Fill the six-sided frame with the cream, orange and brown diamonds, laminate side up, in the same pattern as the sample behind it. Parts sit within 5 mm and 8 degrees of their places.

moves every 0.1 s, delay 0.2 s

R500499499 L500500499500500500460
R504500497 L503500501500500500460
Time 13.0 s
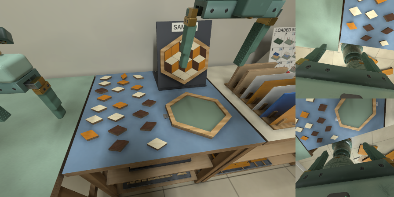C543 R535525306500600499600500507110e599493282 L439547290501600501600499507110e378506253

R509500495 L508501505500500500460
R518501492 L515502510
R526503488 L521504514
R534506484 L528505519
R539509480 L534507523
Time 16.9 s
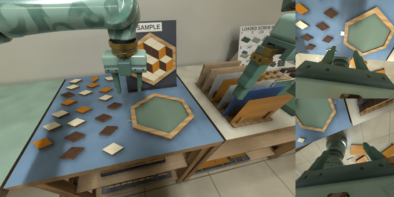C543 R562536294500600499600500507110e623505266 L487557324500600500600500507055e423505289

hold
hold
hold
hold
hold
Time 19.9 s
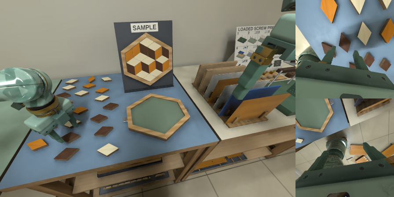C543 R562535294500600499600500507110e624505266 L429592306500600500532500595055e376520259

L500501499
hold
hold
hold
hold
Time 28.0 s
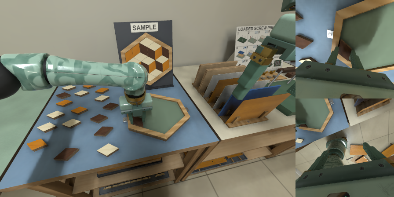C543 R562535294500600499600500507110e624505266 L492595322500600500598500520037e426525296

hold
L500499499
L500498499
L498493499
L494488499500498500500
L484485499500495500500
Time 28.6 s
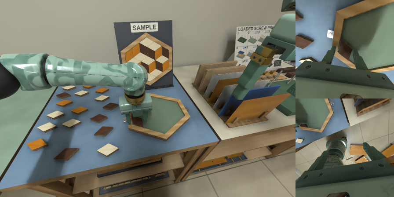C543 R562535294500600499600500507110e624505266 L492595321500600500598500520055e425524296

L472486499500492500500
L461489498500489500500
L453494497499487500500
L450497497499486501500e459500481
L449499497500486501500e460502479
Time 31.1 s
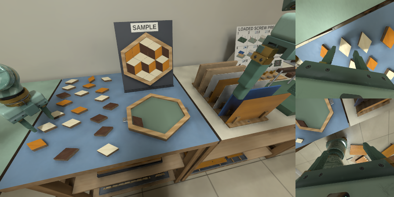C543 R562535294500600499600500507110e624505266 L398593317500600500542500591055e370528251

hold
L500505500
L500511500
L500512500
L499508500
L500504499
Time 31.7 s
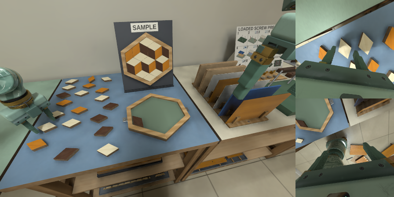C543 R562535294500600499600500507110e624505266 L397597318500600500542500591055e371529251

hold
hold
hold
L500500500500500500460
L500500500500500500460
L500499500500500500460
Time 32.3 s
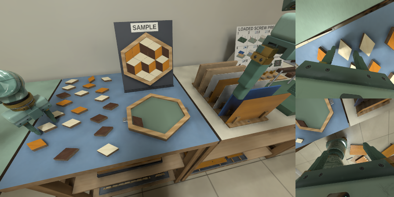C543 R562535294500600499600500507110e624505266 L397598318500600500542500591054e371530251

hold
L501496499
L502490500
L507482501
L515476503500499500500
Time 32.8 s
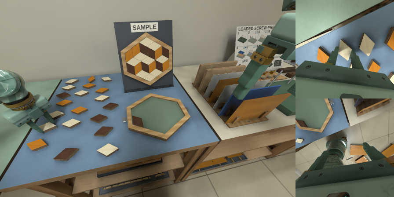C543 R562535294500600499600500507110e624505266 L398597318500600500542500591037e371529251

L528476505
L541481507500499500500e514484522
L549488508500499500500e519483528
L552495507500499500500
L553499506
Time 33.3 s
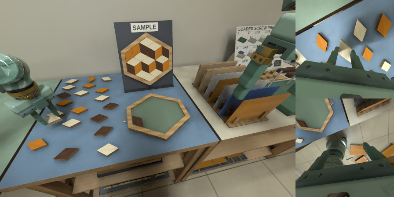C543 R562535294500600499600500507110e624505266 L412587321500600500540500591037e376522260

L553500505500498499500
L553500503
L554499502501499499500
L554499501501499500500
L553499500
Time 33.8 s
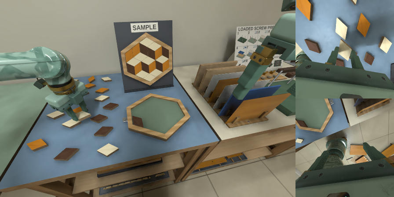C543 R562535294500600499600500507110e624505266 L441586323500600499538501592037e391517276

L553499499501499499500
L553499497501498499500
L553499495
L553499495500499500500
L553499494500499499500
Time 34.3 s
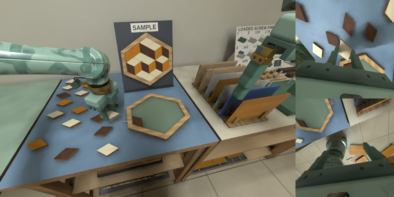C543 R562535294501600499600500507110e624505266 L471586322499600500536500593037e412513289

L553499492501498499500
L552499490
L552500489e547495504
L548501490500499499500e548492500
L540502491
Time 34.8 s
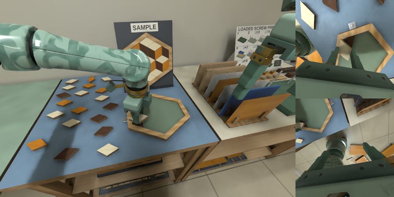C543 R562535294500600499600500507110e624505266 L500586318500600500534500594037e438511294

L530504492501499500500
L520505495
L511504497
L504502498500500499500
L500501499
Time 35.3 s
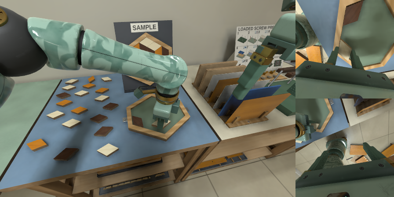C543 R562535294500600499600500507110e624505266 L517588314499600500532500595037e452510293

hold
L500500499
hold
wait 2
L500505500e503499499
L500509500500499500500
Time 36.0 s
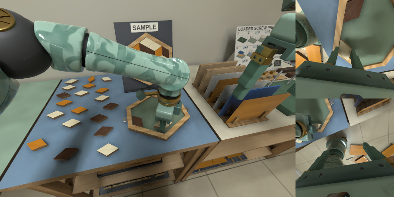C543 R562535294500600499600500507110e624505266 L518589313500600500532500595037e452511294

L501510499
L501509499
L500508499
L499507498
L500504497
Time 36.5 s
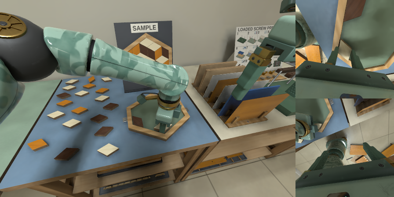C543 R562536294500600499600500507110e624505266 L518594314500600500531500595037e454513294

L501502496e502498499
Le504495498
L500500498
hold
hold
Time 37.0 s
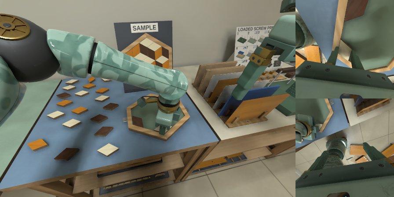C543 R562536294500600499600500507110e624505266 L519596313500600500531500595037e455512294

hold
L500501499500500500518
hold
hold
L500499499
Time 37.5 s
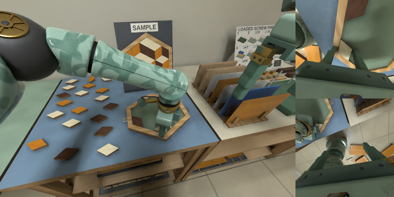C543 R562535294500600499600500507110e624505266 L519596313500600500531500595055e455512294

L499496499
L496490498
L488486495
L478485491499501500500
L467487487499502500500
L457492483500503500500
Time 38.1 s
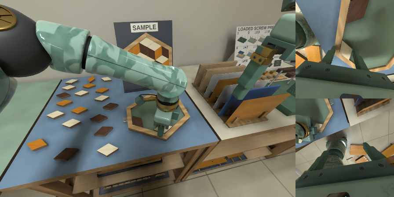C543 R562535294500600499600500507110e624505266 L515592311500600500532500595055e449507293

L452496481500503500500
L450499480499503500500
L449500480499503501500
L450500480499503501500
L454502481
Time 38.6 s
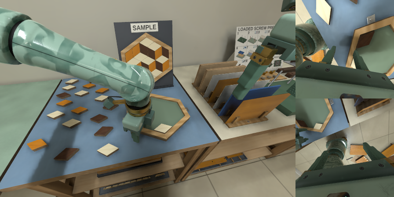C543 R562535294500600499600500507110e624505266 L493589303501600500536499593055e429502289

L460506484499502501500
L471508488500502501500
L481509492
L490507496
L496504498499501500500
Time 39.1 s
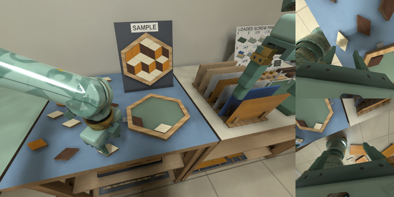C543 R562535294500600499600500507110e624505266 L470591294500600501540499592055e408502281

L499502499
hold
L500500500
hold
hold
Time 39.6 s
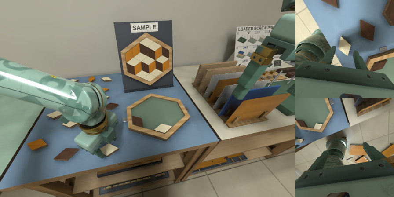C543 R562535294500600499600500507110e624505266 L468593294500600500541500591055e406503281

hold
L498506499500499500500
L496512499
L497512500
L499509500
hold
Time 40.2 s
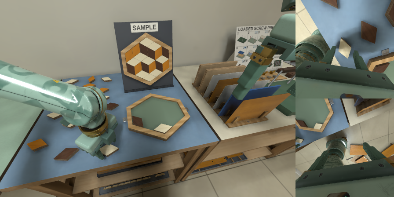C543 R562535294500600499600500507110e624505266 L467597294500600499540500592055e406505282

L500501499
hold
hold
L500499500500500500460
L500499500501500500460
L500499499501500500462
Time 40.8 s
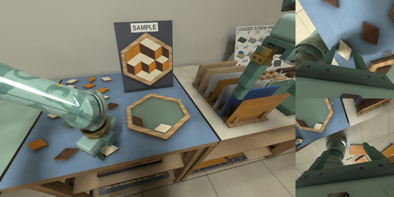C543 R562535294500600499600500507110e624505266 L467599294500600499540500592052e406506283

L500500499
L500496500
L501490501
L506484503
L513478507500499500500
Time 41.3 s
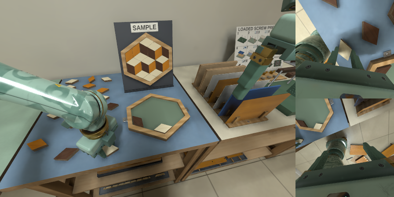C543 R562535294500600499600500507110e624505266 L467597294500600500540500592037e406505282

L522478513500498500500
L533482519500498500500
L540489523500497500500
L542495524500497500500
L543499525501497500500
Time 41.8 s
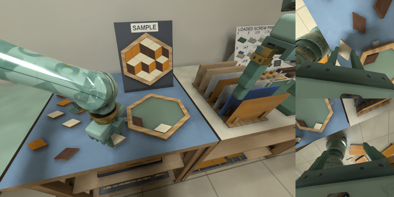C543 R562535294500600499600500507110e624505266 L479588301500600500538500593037e419499285

L543500525501497500500
L540501523
L534504520501498499500
L525505515501498499500
L516505510
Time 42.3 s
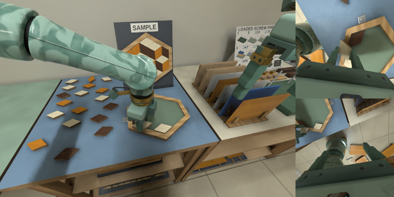C543 R562535294500600499600500507110e624505266 L502587313499600499533501594037e441504292

L509505506
L504504502
hold
L500500500500499500500
hold
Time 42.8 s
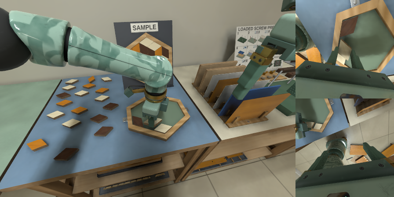C543 R562535294500600499600500507110e624505266 L509590317500600500532500595037e446507293

hold
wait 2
L499503500
L499506500
L500507500
L500508499
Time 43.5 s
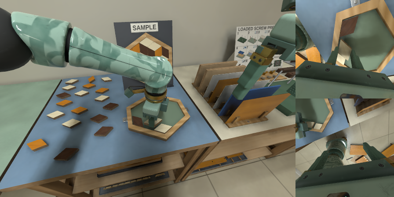C543 R562535294500600499600500507110e624505266 L508591318500600500531500595037e446508293

L500507498
L499505498
L499502496
L499500494
L499499496
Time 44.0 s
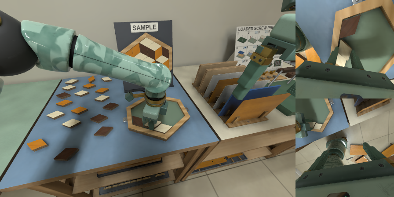C543 R562535294500600499600500507110e624505266 L508595317500600500531500595037e446510294

hold
hold
L500499499500500500518
hold
hold
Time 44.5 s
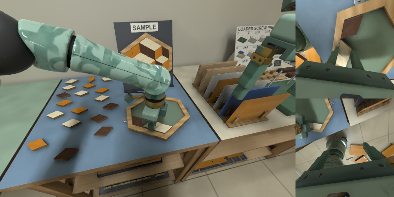C543 R562535294500600499600500507110e624505266 L508595316500600500531500595039e446509294

hold
L499499500
L496494500
L491489500
L480487500
